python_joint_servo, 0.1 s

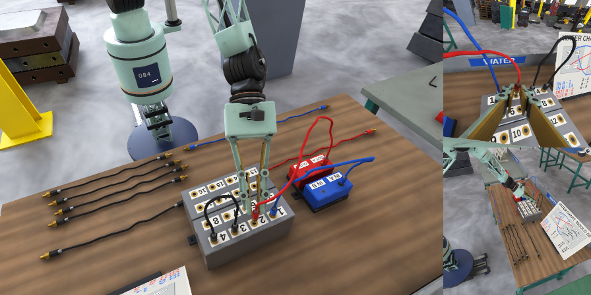R joints -12 50 96 -115 28 140, 1085 75 167, 73 -28 -62, -36 -93 1, 16. Torso joints 153. Base. Camera 1355 -116 721, -63 26 -73, 41 91 -3
arm.servo_j([-0.208, 0.874, 1.680, -2.012, 0.493, 2.437])
arm.gripper.move(0.016)
torso.move(0.153)
base.move(0.000, 0.000, 0.000)

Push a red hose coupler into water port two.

arm.servo_j([-0.206, 0.875, 1.685, -2.040, 0.494, 2.465])
arm.gripper.move(0.000)
